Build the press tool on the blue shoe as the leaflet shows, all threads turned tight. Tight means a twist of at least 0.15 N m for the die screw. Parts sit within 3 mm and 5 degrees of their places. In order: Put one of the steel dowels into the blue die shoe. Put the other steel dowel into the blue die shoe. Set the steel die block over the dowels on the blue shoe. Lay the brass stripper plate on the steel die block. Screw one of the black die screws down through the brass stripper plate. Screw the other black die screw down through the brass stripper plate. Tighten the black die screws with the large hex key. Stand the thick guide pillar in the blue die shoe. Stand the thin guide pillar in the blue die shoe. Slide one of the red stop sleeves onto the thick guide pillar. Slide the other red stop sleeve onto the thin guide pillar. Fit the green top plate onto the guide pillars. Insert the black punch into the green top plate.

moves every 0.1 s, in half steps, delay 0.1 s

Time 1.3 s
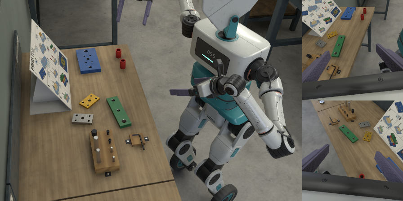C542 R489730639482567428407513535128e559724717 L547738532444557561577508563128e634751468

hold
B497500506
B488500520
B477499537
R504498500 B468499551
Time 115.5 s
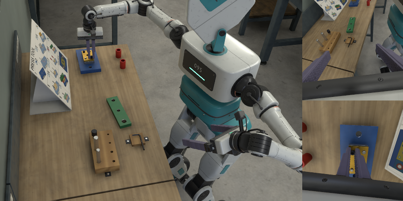C542 R437794651500600500400500493011e507729680 L556738467448557563580508559128e649743445

R500500500500610500500
R500500500500608500500
R502500499500608500500
R502500499500610500500
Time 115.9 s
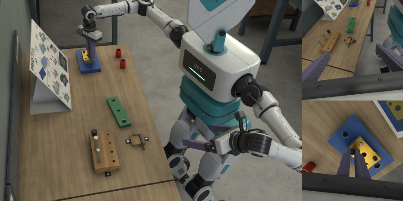C542 R437794651500600500427500569011e507729680 L556738467448557563580508559128e649743445

R502500499500610500500
R502500499500608500500
R502500499500608500500
R502500499500610500500
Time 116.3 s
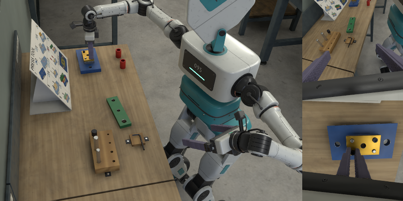C542 R437794651500600500501500600011e507729680 L556738467448557563580508559128e649743445

R502500499500610500500
R502500499500608500500
R501500497500608500500
R501500497500610500500
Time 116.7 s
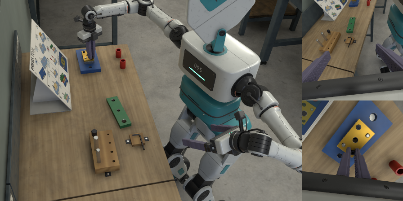C542 R437794652500600501574500567011e507729680 L556738467448557563580508559128e649743445

R501500497498610501500
R501500497498608501500
R501500497500608500500
R501500497500608500500e498506501
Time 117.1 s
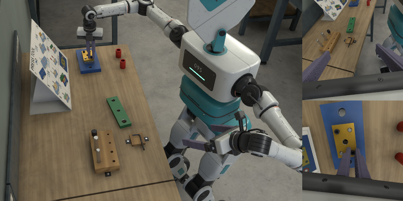C542 R437794652500600500600500490011e507728680 L556738467448557563580508559128e649743445

R501500497498602501500
R499500498498564501500
R499500498500522500500
hold
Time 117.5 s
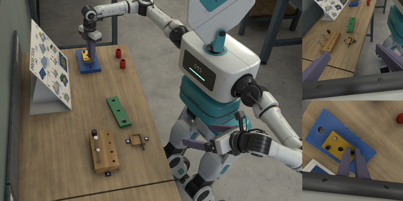C542 R437794652500600500571500430011e507729680 L556738467448557563580508559128e648743445

hold
R499500498498500501510
R499500498500500500509
R499500498500498500500
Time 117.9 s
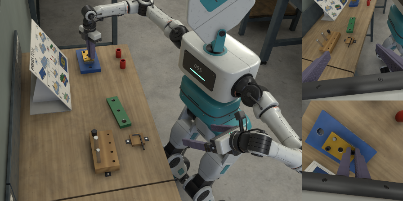C542 R437794652500600500570500428011e507729680 L556738467448557563580508559128e648743445

hold
hold
hold
R500500500500492500500
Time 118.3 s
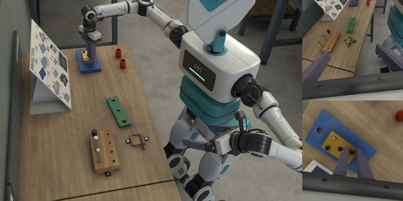C542 R437794651500600500571500429020e507729680 L556738467448557563580508559128e648743445

R500500500500454500500
R500500500500414500500
R500500500500396500500
R500500500500392500500
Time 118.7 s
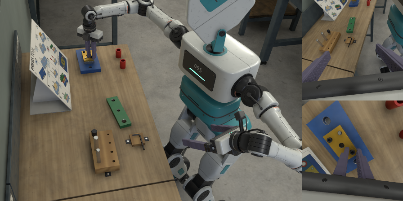C542 R437794651500600500594500466020e507729680 L556738467448557563580508559128e648743445

R500500500500390500500
R501500502500390500500
R501500502500392500500
R500500500500392500500
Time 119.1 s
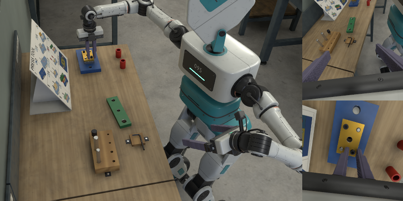C542 R437794651500600500589500546020e507729680 L556738467448557563580508559128e648743445

R500500500500390500500
R500500500500390500500
R500500500500392500500
R500500500500392500500
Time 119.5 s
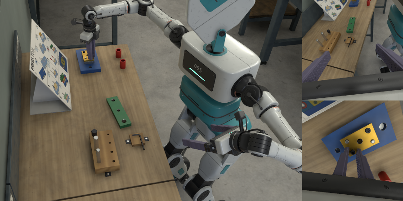C542 R437794651500600500527500596020e507729680 L556738467448557563580508559128e648743445

R498500501500390500500
R498500501500390500500
R500500500500392500500
R500500500500392500500
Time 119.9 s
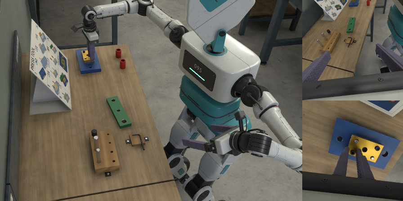C542 R437794651500600500447500585020e507729680 L556738467448557563580508559128e648743445

R500500500500390500500
R500500500500390500500
R500500500500392500500e500508500 Le498500501
R500500500500392500500
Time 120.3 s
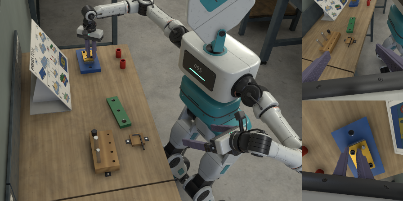C542 R437794651500600500402500519020e507728680 L556738467448557563580508559128e648743445

R499498498500390500500
R502500499501390497500
R500500500501392497500
R500500500500392500500
